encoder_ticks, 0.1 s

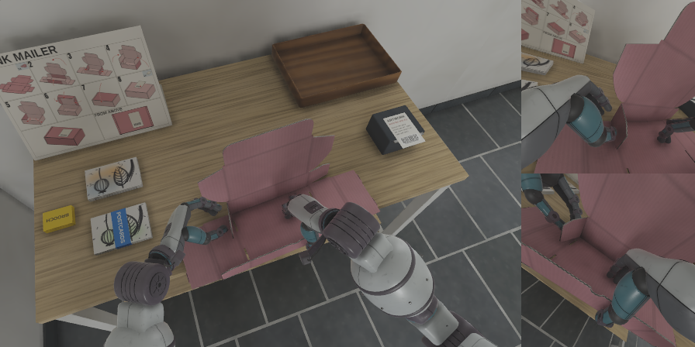R joints 41 16 -25 130 9 -102 25, 581 -77 825, -5 -1 -100, 99 13 -5, 80, tips 21 9 153, 30 112 154, 6 106 154. L joints 33 27 -7 117 56 -57 41, 670 123 846, 6 -81 -58, -100 -7 -1, 38, tips 21 -30 152, 30 -88 154, 6 -89 153. Torso joints 422. Base. Camera 329 132 1658, 47 -17 -87, -33 -94 1
2517,2230,1765,3532,2145,885,2329,80,21,9,153,30,112,154,6,106,154,2425,2359,1967,3374,2681,1399,2512,38,21,-30,152,30,-88,154,6,-89,153,422,0,0,2048

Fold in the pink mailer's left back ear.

2523,2226,1764,3508,2158,863,2324,76,21,10,153,30,105,155,6,107,155,2430,2399,1980,3375,2696,1377,2499,53,21,-22,153,30,-95,154,6,-95,154,421,0,0,2048
